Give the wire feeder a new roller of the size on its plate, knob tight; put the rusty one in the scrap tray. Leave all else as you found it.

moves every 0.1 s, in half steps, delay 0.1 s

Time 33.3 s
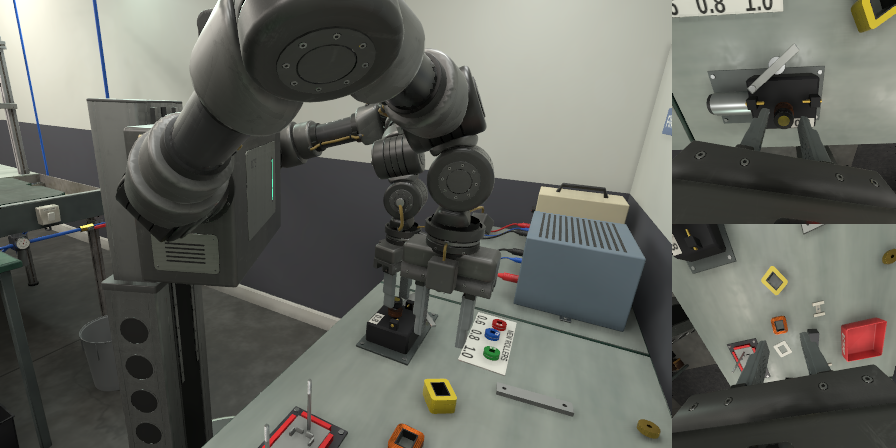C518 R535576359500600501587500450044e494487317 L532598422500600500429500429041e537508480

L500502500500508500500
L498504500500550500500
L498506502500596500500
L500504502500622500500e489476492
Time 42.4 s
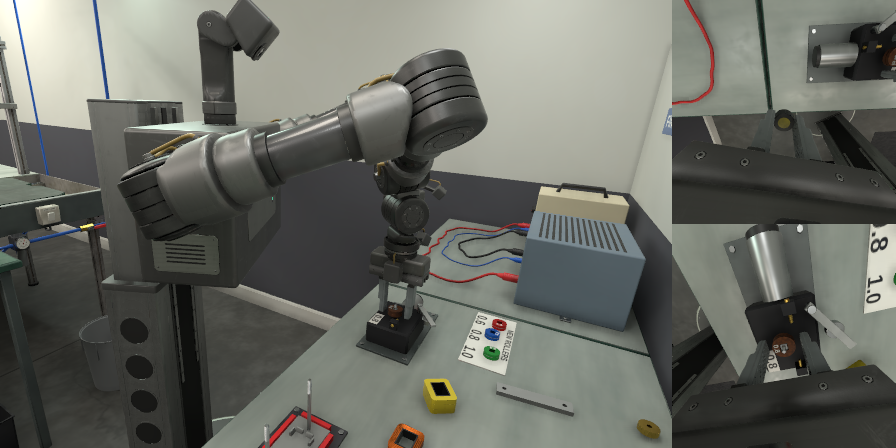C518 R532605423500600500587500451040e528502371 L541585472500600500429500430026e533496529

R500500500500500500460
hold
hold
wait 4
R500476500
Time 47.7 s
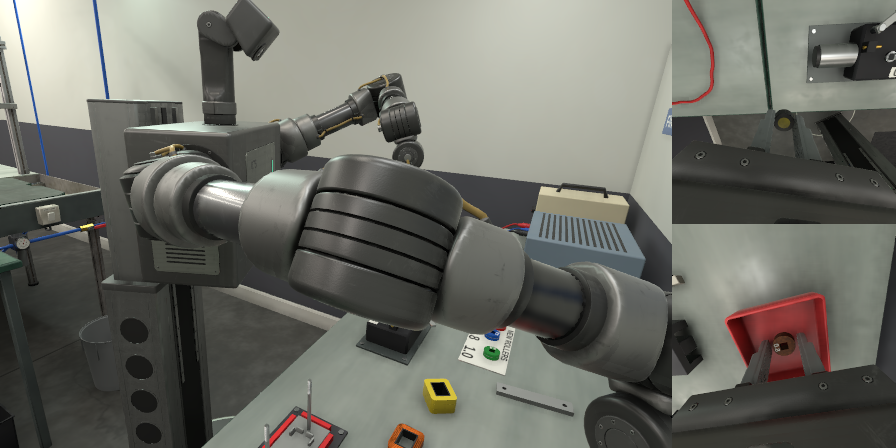C518 R563617307500600500587500451037e505525310 L541585472500600500429500430026e533496529

R501438506
R503422519
R507432544500502500508
R514462577500504500500
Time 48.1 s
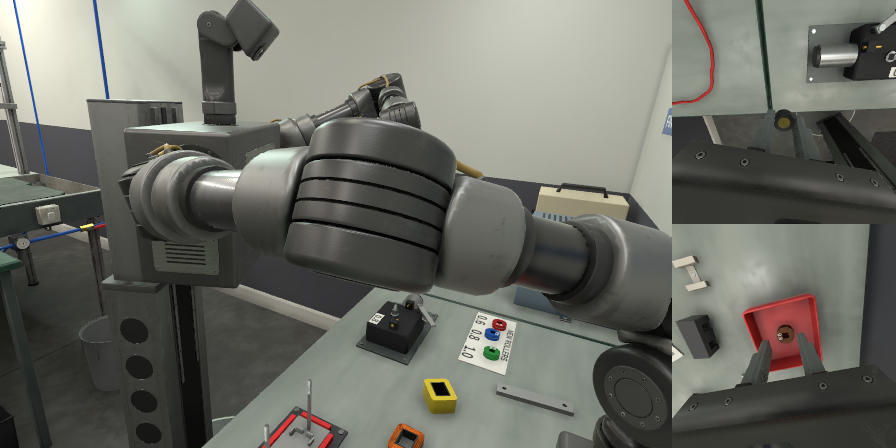C518 R564603310501600500587499450042e504518310 L540584472500600500429500430026e533496529

R519492602500504502500
R521504611500504502500
R521504611500504500500e538496542
R520502608502506500500e537492546
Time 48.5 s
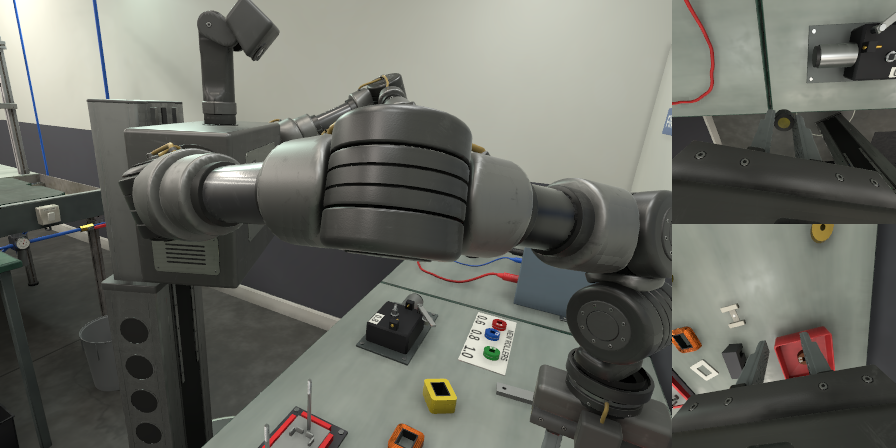C518 R568603332500600499585500448045e511517318 L541585472500600500429500430026e533496529

R520502608e538484555
R520504608500504500500e539488561
R521502611500504500500e539494563
R522502609500506500500e539502565
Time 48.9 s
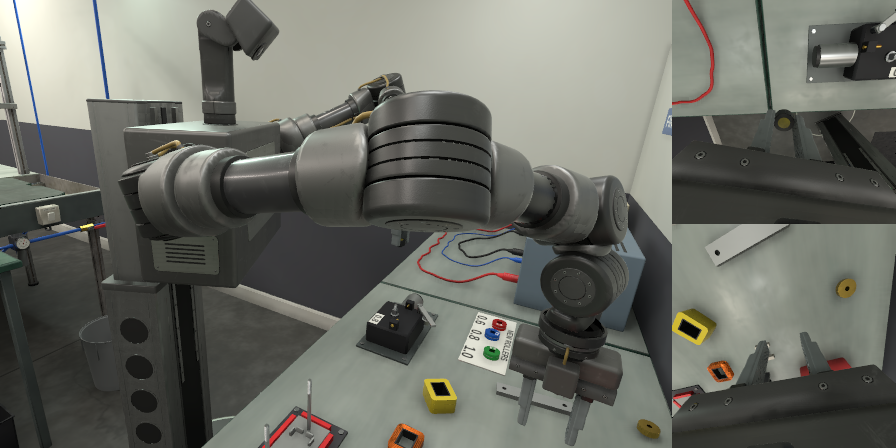C518 R572603353500600500584500445045e519515329 L541585472500600500429500430026e533496529

R520502608e540508569
R520504608500504500500e537504575
R520504608502504500500
R522502609502506500500
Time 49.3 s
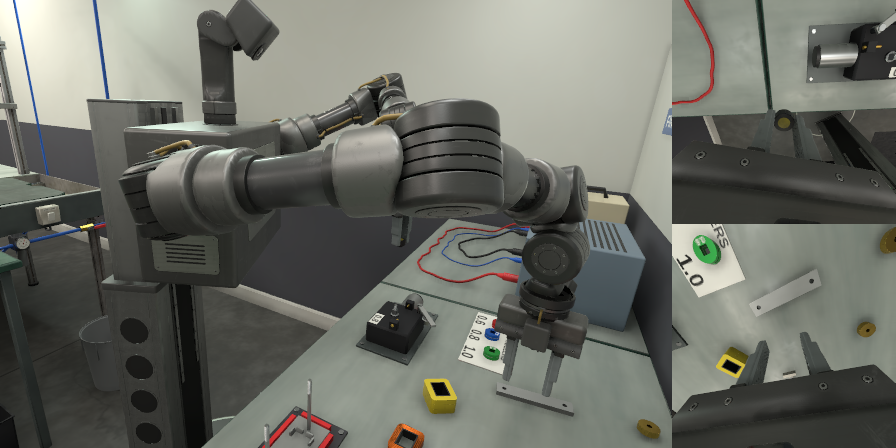C518 R576604375500600500582500442045e527516344 L541585472500600500429500430026e533496529

R521502611e529502589
R520504608500504498500e524496595
R520502608500504498500e521502600
R519502610500506500500e516510606
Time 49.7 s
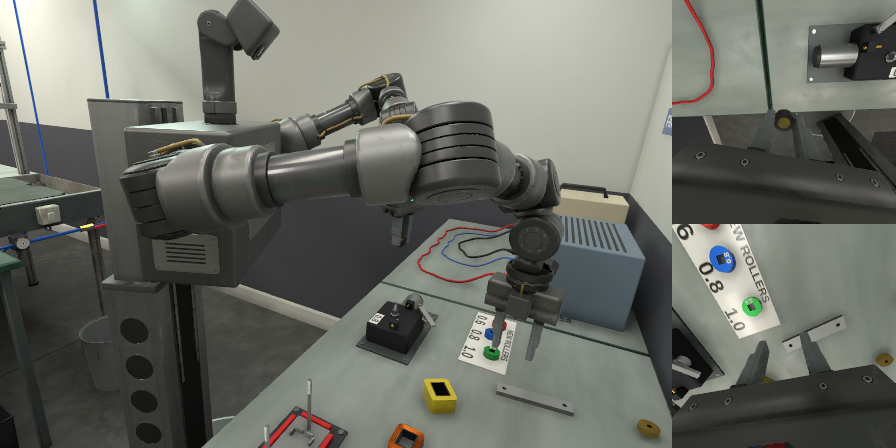C518 R580604397500600500580500440045e532516364 L541585472500600500429500430026e533496529

R520504608
R520508606500504500500
R518512592
R512516567
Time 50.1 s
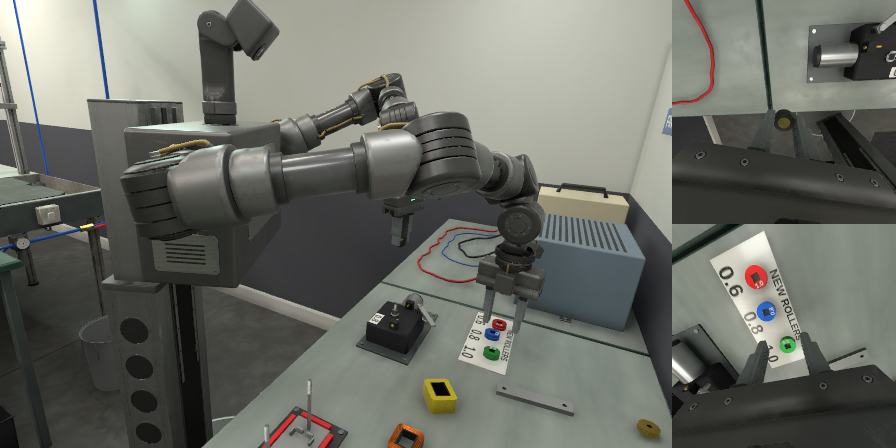C518 R584606418499600500578501437045e533521387 L541585472500600500429500430026e533496529

R508514540
R503508519
R501504506
hold
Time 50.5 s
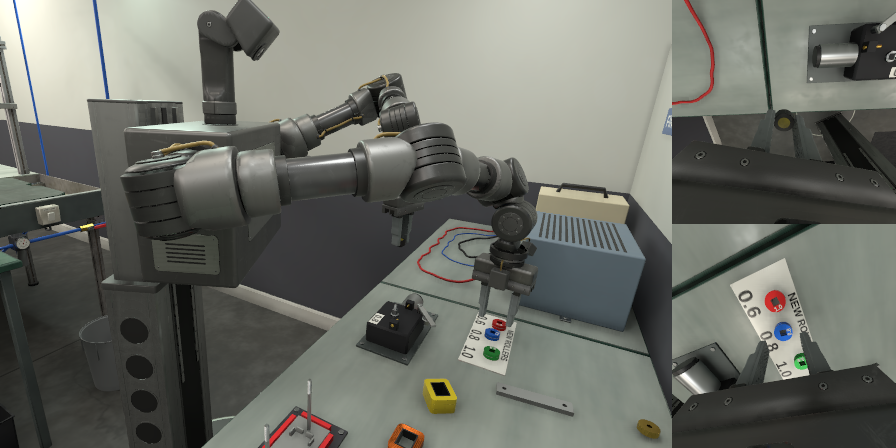C518 R585608424500600500578500437045e533523394 L541585472500600500429500430026e533496529

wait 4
R500500498
hold
R500500498
hold
hold
hold
R500514502
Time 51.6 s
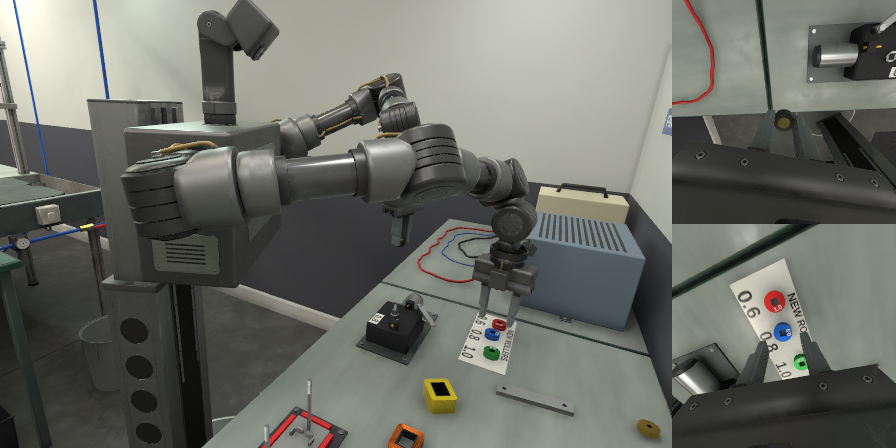C518 R585608424500600500578500437045e533524393 L541585472500600500429500430026e533496529

R500528502
R500536502
R500534500
R500532502
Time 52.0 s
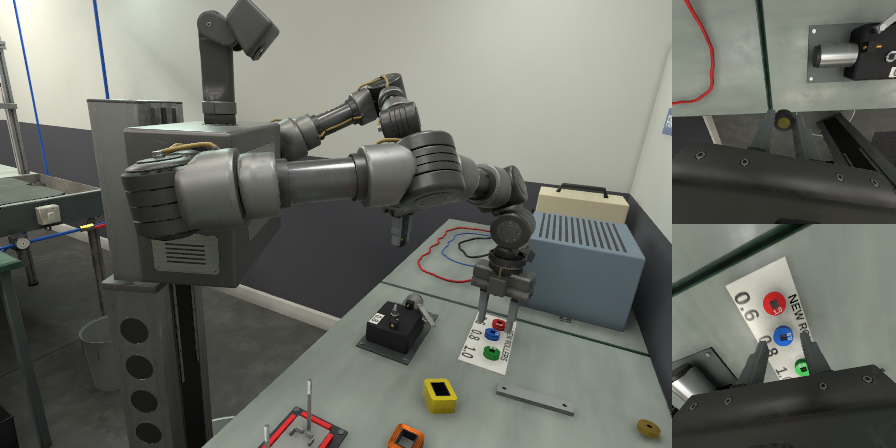C518 R585613424500600500578500437045e533528394 L541585472500600500429500430026e533496529

R500526500
R498516500
R500506500
hold
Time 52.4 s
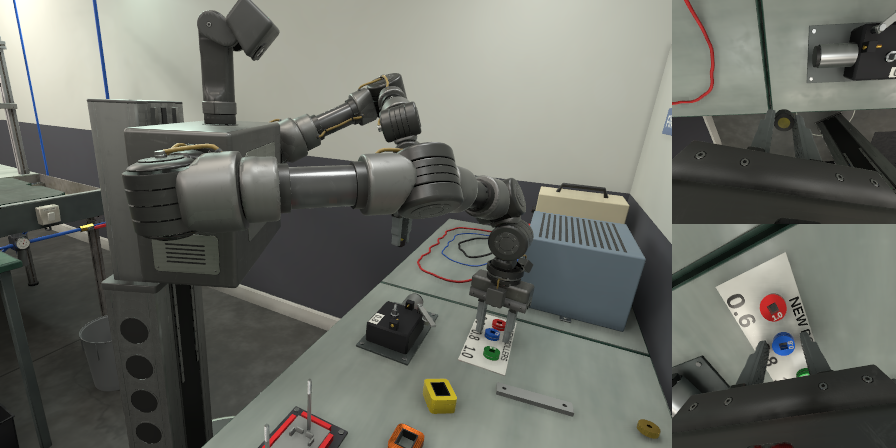C518 R585618424500600500578500437045e534531394 L541585472500600500429500430026e533496529

hold
hold
R500500500500500500460
R500500500500500500460
R498500500500500500460
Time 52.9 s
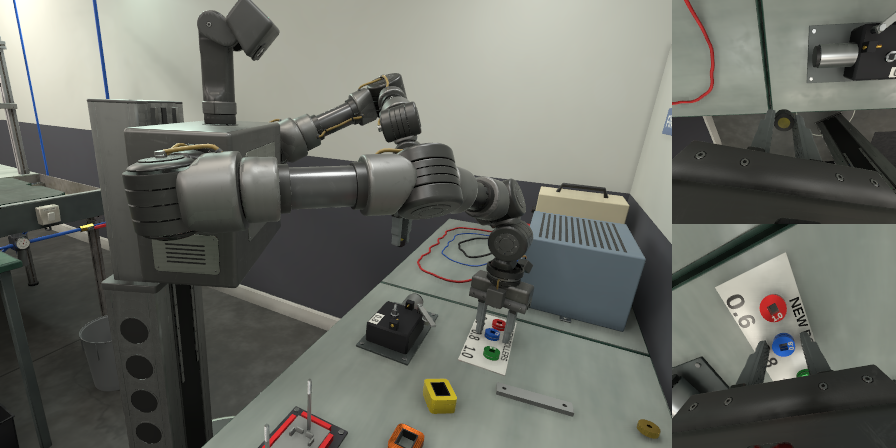C518 R585618424500600500578500437032e534531395 L541585472500600500429500430026e533496529

R498498500500500500468
hold
hold
R498488500
R494468499
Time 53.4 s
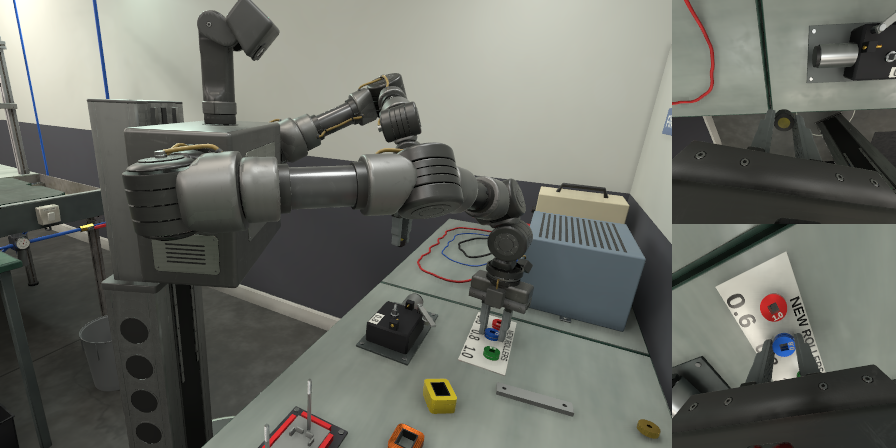C518 R585618424500600500578500437029e534530394 L541585472500600500429500430026e533496529

R486442498
R480418499
R470412499e491422464
R456416499500498500500e487414455
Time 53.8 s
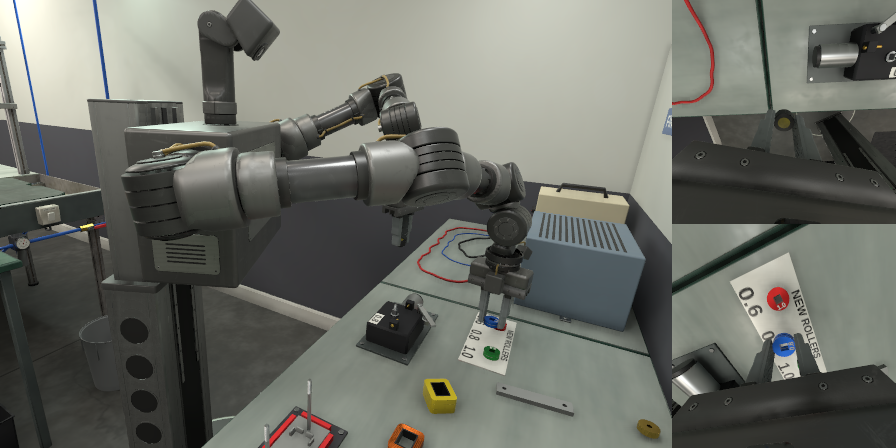C518 R582605424500600500578500437029e533518388 L541585472500600500429500430026e533496529

R434438498500494500500e487428441
R412464496500492500500e490450436
R399484496500490502500e487458437
R393496496500490502500e488466448
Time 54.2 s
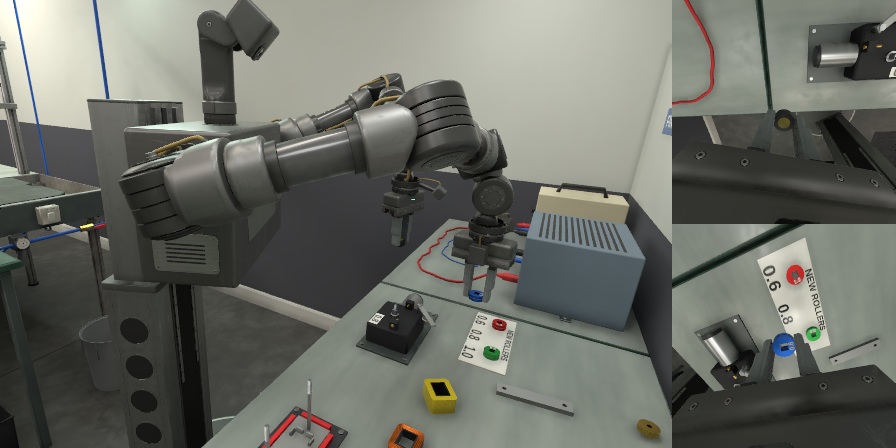C518 R568595424501600500580499440029e530506376 L541585472500600500429500430026e533496530

R393500498502490502500e489476454
R391500497502490502500e492486460
R393500498500490502500e493490469
R397500496500490502500e495492479
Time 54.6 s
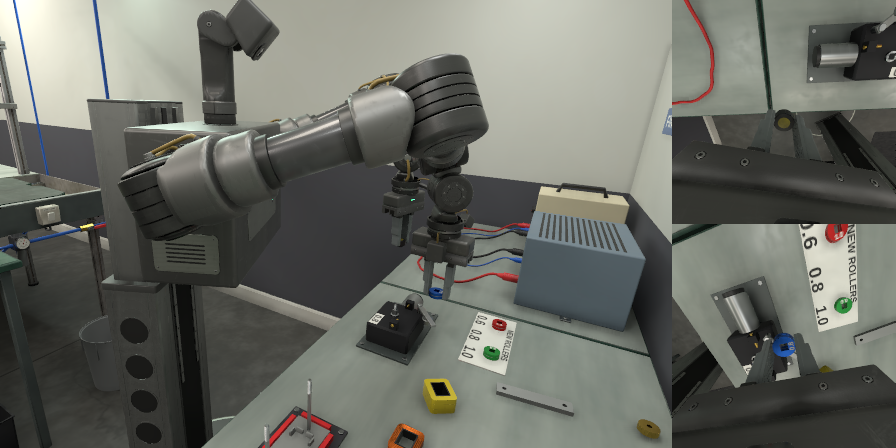C518 R547594423501600500584500446029e528502368 L541585472500600500429500430026e533496529

R415508497500492502500e498500488
R445518500e503508496
R473522502500498502500
hold
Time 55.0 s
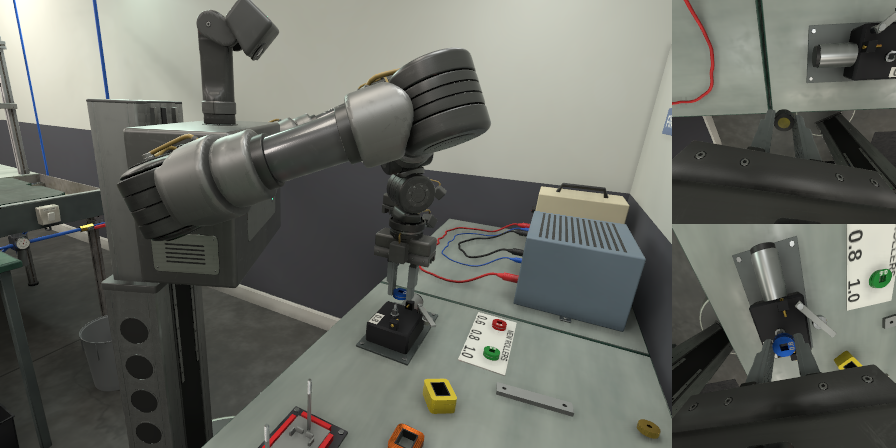C518 R532596422500600500587500450029e528503366 L540585472500600500429500430026e533496529

hold
R500500500
hold
R500502500
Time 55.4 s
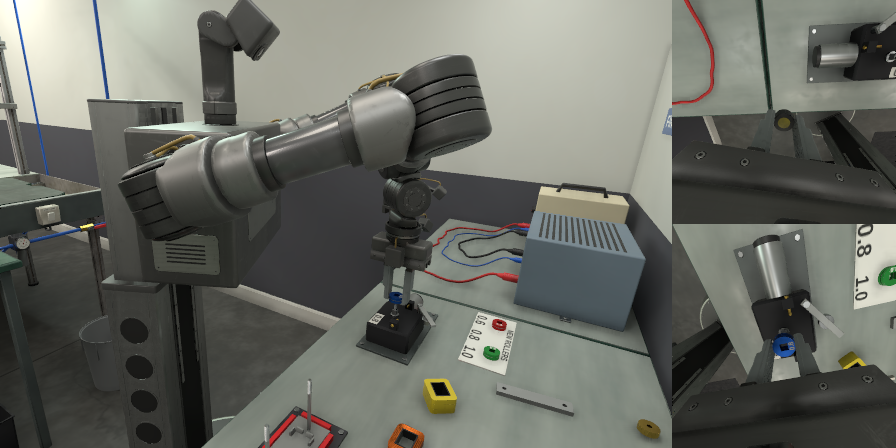C518 R532597422500600500587500450029e529503367 L541585472500600500429500430026e533496529

R500516500
R500528500
R500532500
R500526500
